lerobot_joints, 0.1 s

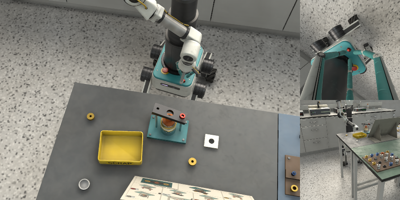R joints 21 1 -112 60 35 -57 153, 140 66 469, -16 -8 -98, 48 -88 -1, 26, tips 0 -20 200, 17 10 200, -17 9 199. Torso joints 477. Base. Camera 1163 254 2065, -46 -17 -87, -33 94 -1
{"j1.pos": 21.0, "j2.pos": 1.1, "j3.pos": -112.1, "j4.pos": 60.0, "j5.pos": 35.1, "j6.pos": -57.0, "j7.pos": 153.3, "grip.pos": 15, "thumb_x.pos": 0.0, "thumb_y.pos": -19.7, "thumb_z.pos": 199.6, "index_x.pos": 16.9, "index_y.pos": 9.9, "index_z.pos": 199.6, "middle_x.pos": -16.8, "middle_y.pos": 9.4, "middle_z.pos": 199.3, "t1.pos": 476.9, "forward.pos": 0.0, "left.pos": 0.0, "turn_left.pos": 0.0}

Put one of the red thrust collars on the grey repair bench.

{"j1.pos": 20.2, "j2.pos": 0.5, "j3.pos": -112.3, "j4.pos": 57.9, "j5.pos": 34.8, "j6.pos": -55.6, "j7.pos": 153.0, "grip.pos": 15, "thumb_x.pos": 0.0, "thumb_y.pos": -19.3, "thumb_z.pos": 199.0, "index_x.pos": 17.2, "index_y.pos": 9.9, "index_z.pos": 199.3, "middle_x.pos": -17.1, "middle_y.pos": 9.5, "middle_z.pos": 199.3, "t1.pos": 476.9, "forward.pos": 0.0, "left.pos": -0.1, "turn_left.pos": 0.0}
